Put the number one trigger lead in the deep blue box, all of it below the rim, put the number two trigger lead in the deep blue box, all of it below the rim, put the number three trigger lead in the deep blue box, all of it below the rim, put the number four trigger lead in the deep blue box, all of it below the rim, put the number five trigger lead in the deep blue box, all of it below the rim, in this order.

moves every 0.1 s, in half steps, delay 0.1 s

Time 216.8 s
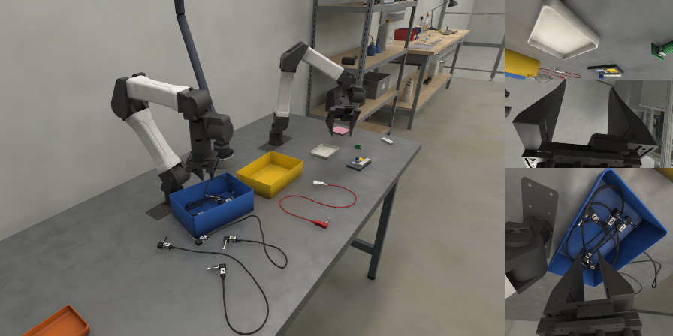C529 R465629466501599490599498489029 L594637566494566425600501493075

hold
R490516501
R490530501
R492554499501502504500
R499568496
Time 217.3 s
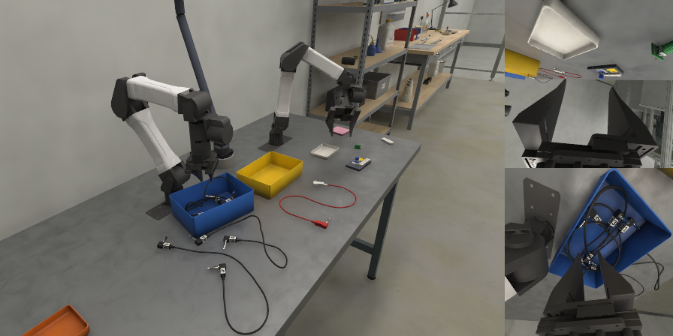C529 R463632466498600491599501489029 L594637566494566425600501493075

R505570490500500497500
R511558488499500496500
R512540487
hold
hold
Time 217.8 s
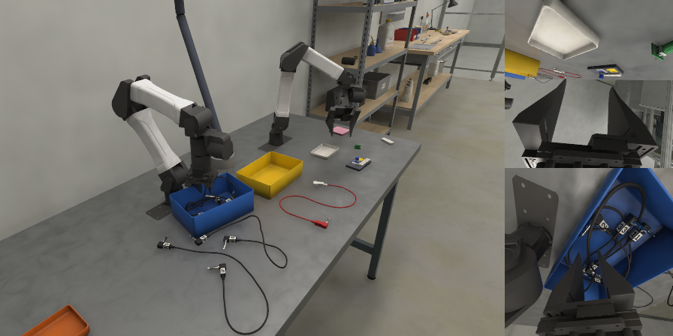C529 R463641466497600492599501488029 L594637566494566425600501493075

R507508496500498497497
hold
hold
hold
hold
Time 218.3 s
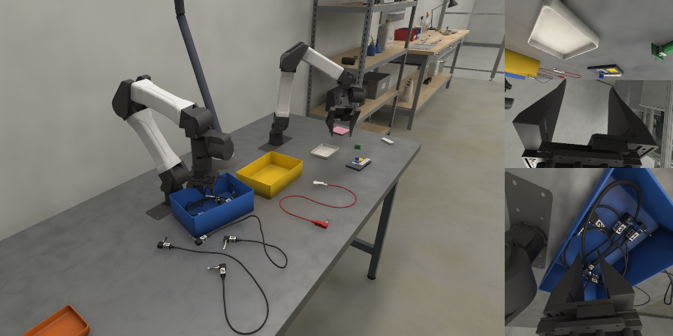C529 R464641465499600491599500488026 L594637566494566425600501493075

R499506501500500500497
hold
R499506501500500500497
hold
R499506501500500500497
